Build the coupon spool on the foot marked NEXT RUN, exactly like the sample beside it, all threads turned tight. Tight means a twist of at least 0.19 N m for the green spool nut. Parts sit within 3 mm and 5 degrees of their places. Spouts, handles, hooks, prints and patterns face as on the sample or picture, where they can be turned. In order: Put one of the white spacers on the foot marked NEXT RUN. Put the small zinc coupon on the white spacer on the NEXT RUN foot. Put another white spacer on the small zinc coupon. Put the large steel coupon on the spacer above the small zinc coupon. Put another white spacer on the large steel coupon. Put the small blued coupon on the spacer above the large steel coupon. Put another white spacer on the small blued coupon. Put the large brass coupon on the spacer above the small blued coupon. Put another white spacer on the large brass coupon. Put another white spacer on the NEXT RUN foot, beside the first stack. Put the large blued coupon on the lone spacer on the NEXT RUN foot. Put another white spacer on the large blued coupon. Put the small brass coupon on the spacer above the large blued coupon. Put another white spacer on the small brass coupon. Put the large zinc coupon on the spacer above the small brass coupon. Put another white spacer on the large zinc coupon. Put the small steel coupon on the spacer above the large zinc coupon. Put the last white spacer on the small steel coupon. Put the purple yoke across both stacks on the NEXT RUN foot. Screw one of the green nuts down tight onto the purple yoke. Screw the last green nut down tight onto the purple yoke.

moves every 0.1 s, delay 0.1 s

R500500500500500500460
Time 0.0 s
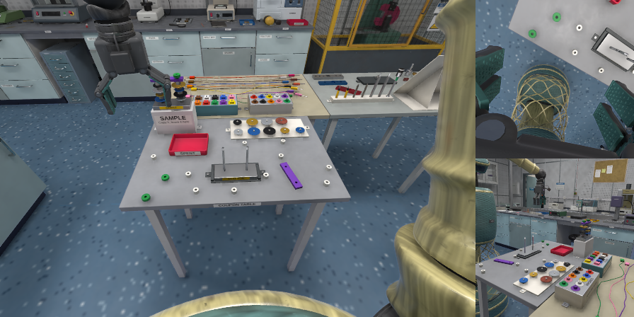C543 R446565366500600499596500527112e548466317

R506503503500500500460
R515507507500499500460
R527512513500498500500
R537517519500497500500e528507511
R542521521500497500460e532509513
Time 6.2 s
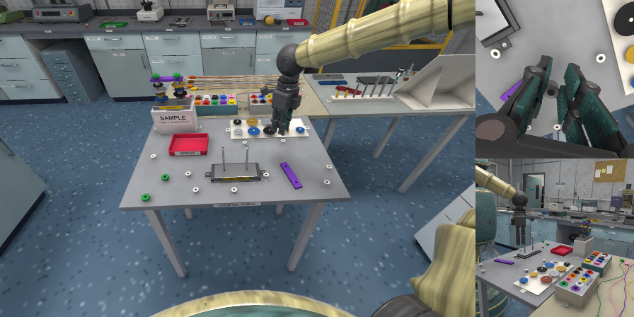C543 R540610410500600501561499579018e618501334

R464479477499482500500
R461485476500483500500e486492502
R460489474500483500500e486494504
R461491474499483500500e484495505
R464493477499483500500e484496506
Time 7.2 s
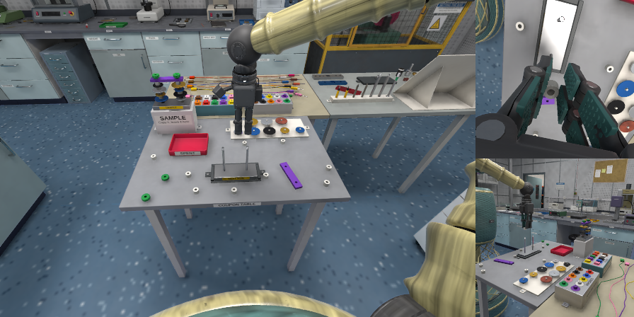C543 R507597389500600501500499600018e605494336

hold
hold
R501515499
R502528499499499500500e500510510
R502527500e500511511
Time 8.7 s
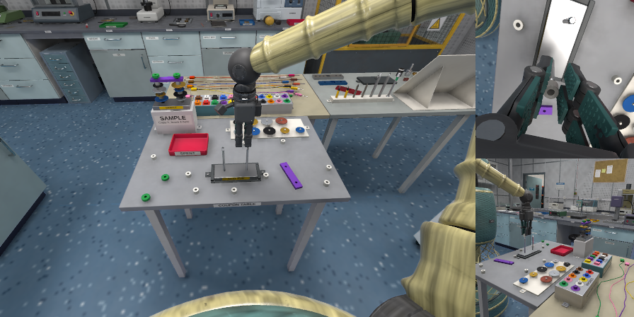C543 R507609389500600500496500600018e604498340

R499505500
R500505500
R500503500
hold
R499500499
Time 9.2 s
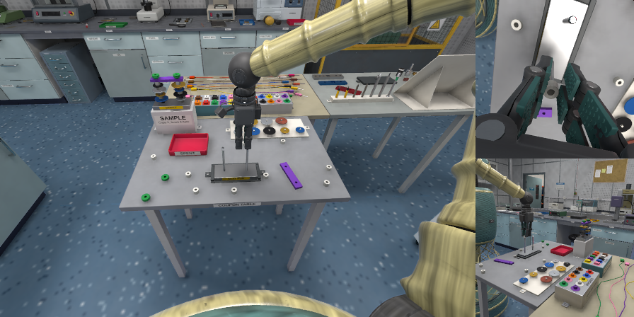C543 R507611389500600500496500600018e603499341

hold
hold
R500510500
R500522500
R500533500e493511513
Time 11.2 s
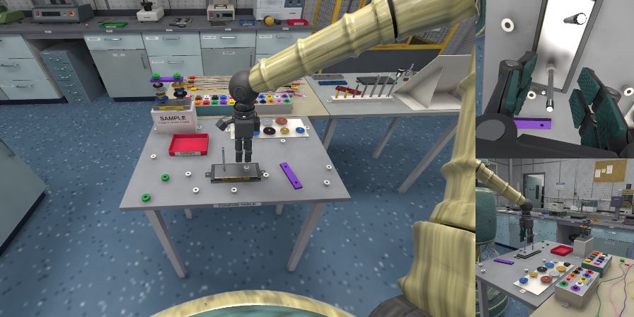C543 R507619389500600500496500600052e601503345

R497467527e499497498
R497483541e490504509
R497500548e485512517
R496510549e482516521
R496515549e480519522
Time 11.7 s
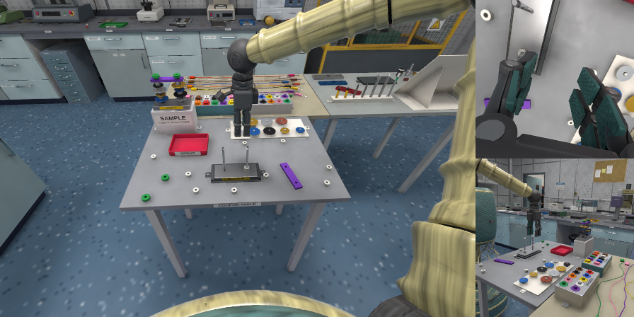C543 R506608407500600500496500600052e600502346

R496516549e480520522
R497518548
R497519548
R497522546
R496526543e479528521
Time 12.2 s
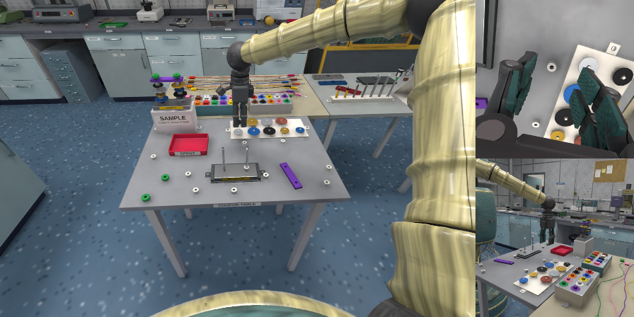C543 R505617434500600499496501600052e589513358

R497531536
R498532527
R499526515
R499519506
R499510501
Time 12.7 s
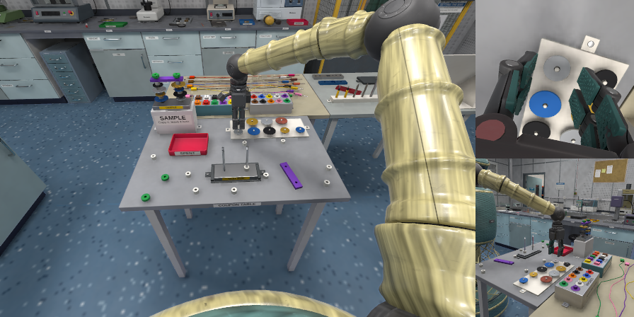C543 R504631448500600499496501600052e579526367

hold
hold
hold
R500508500
R500515501
R500517501
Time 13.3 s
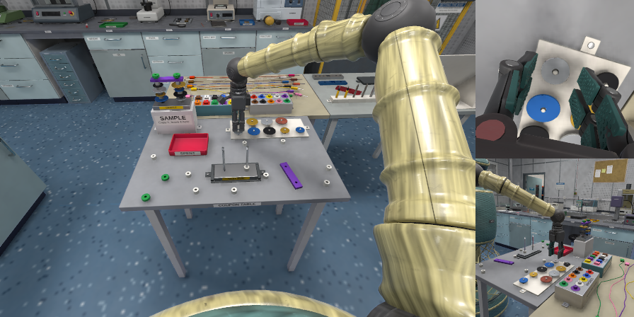C543 R504634448500600500496500600052e579527368

R500513501e501510504
R500508500e502508503
R501505500e500503501
R500501500
hold
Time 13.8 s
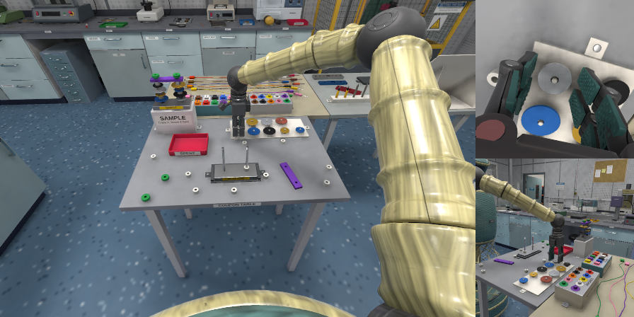C543 R504641449500600500496500600052e578531369

R499499499500500500479
hold
hold
R500499500
R500497500
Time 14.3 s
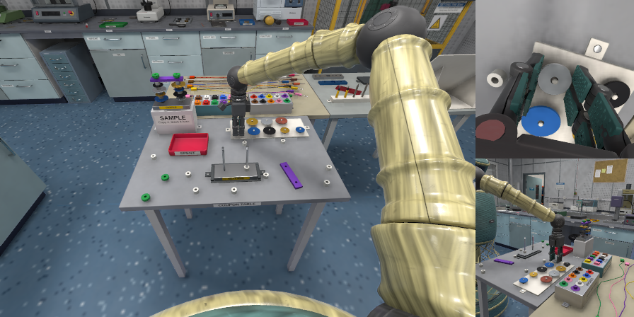C543 R504641449500600500496500600038e578531369

R500487500
R500474498500500500490
R501460491
R501453482e515473485
R503456471e521472482
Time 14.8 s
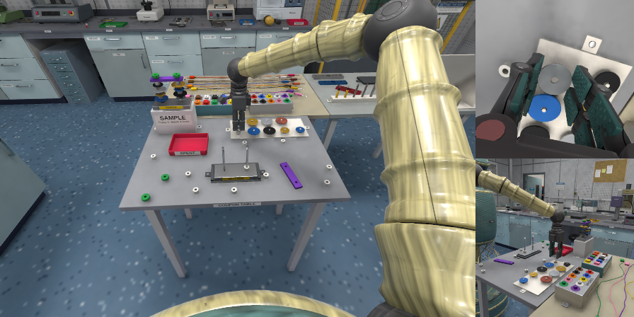C543 R505631447500600500496500600038e580525366

R505464461e524472479
R506474453e525473477
R506480449e525476477
R506485447e525479477
R507487446e524481477
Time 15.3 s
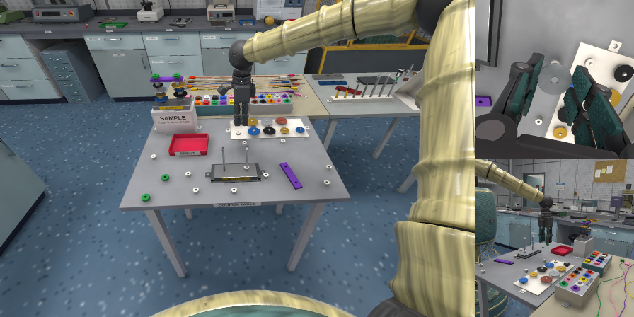C543 R507613426500600501496499600038e593510355

R507489446e523482477
R506490446e522484477
R506495449e519487480
R506500454e516491483
R504506468e510496491
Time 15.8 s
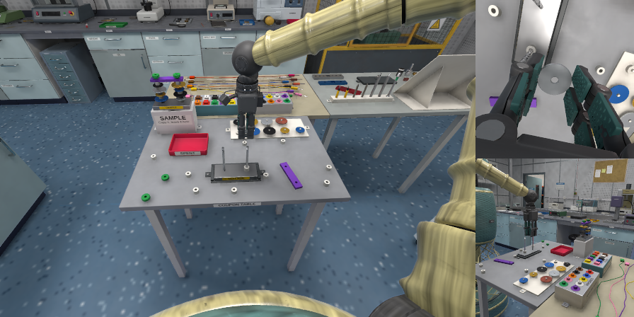C543 R510608398500600501496499600037e605500342

R501511482
R500508493
hold
hold
hold
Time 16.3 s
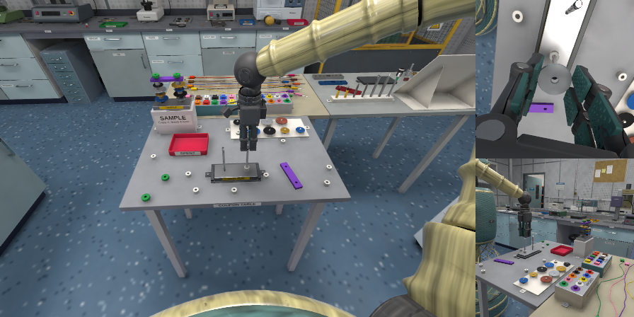C543 R511611389500600500496500600037e607499340

hold
R500501500
R500502500
R500503500
R499504500
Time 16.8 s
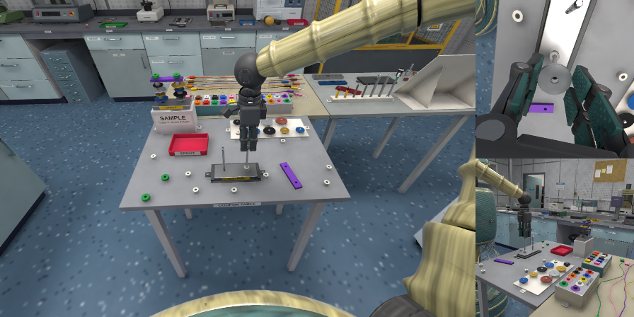C543 R511611389500600500496500600037e607500340

R499505500
R500505500
hold
hold
hold
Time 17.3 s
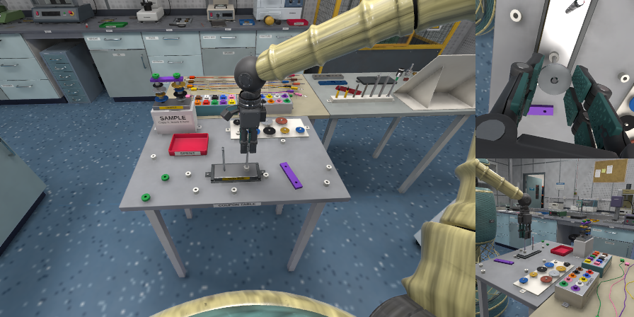C543 R511614389500600500496500600037e606500341

R499509500
R499520500
R500530500e495511512
R500534500e494513514
R500535500e492513514
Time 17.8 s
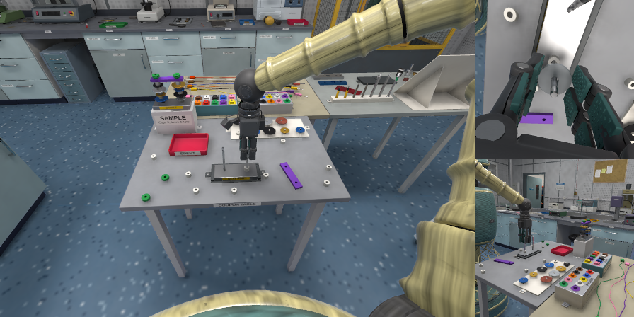C543 R511623389500600500496500600037e605503344

R499530500e492511512
R499522500
R500514500500500500515
R500506500
hold
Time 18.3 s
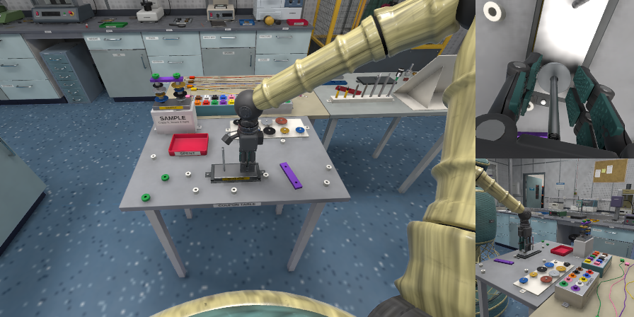C543 R511636389500600500496500600051e601508350

hold
R500498499
R500490499
R500478499
R500464500e512489486
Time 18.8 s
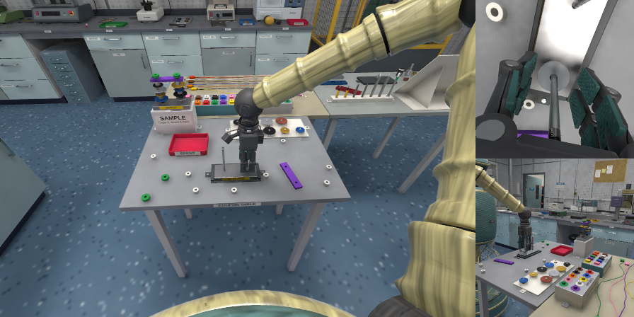C543 R511633389500600500496500600053e601507349

R501456499e516488483
R507455498500501501500e522488478
R516462497500503503482e529492476
R529484494500505504500e539504478
R539507493500506505500e546517481
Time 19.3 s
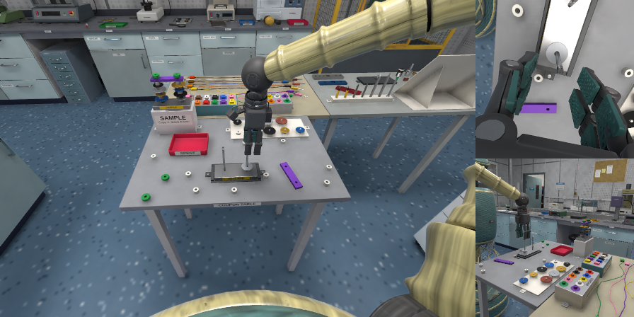C543 R516612388497600501499499600046e611501339

R541526493499506505500
R536532494500506505500
R525535495500506505500
R515535496500506505500e519522499
R506528498500504503500e509516503
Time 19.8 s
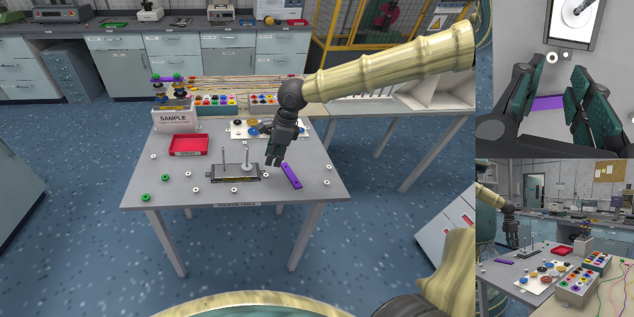C543 R534627384487599501510500599035e632513331

R501518500501502502500
R499507500
hold
hold
hold
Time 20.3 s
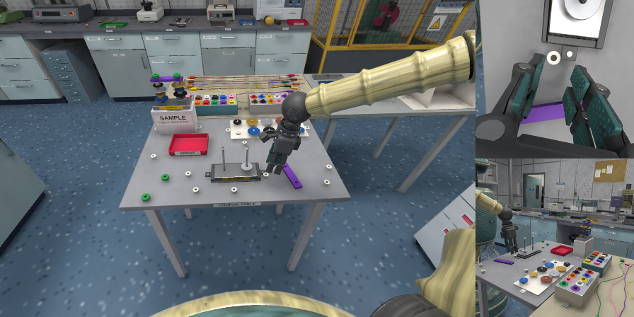C543 R535634384484599502513500599035e635517332

R496503500
R494506499
R495512499
R498516500
R500517500
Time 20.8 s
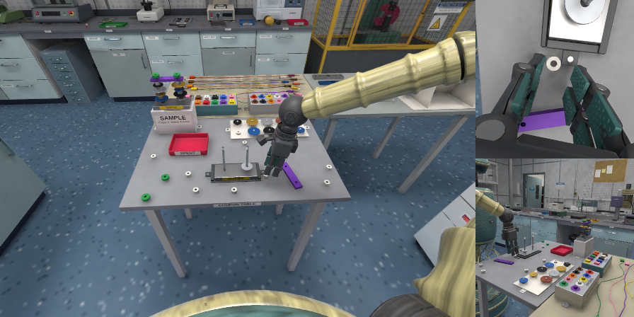C543 R533637384484599502513500599035e633517334

R500515500e498506507
R499509500e499505505
R499504500
hold
R500500500
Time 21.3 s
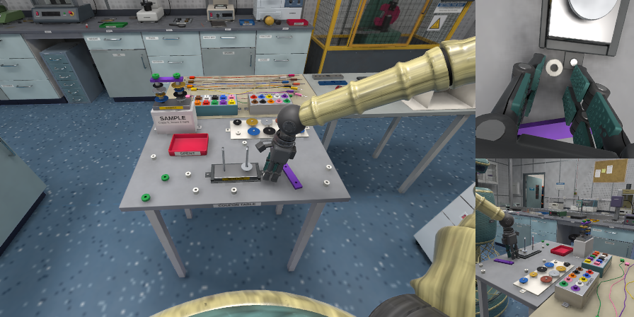C543 R533644384484599502513500599035e631519337

R500500499500500500476
hold
hold
R500499502
R500498502
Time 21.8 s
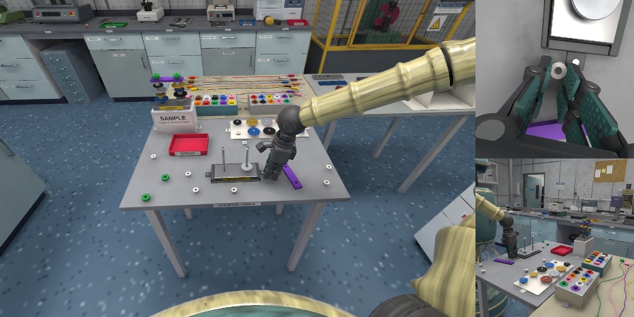C543 R533644384484599502513500599018e631519337

R502489501
R503477501
R503463500501500500500e513492482
R502454499500498499500e514492480
R497450501499496499500
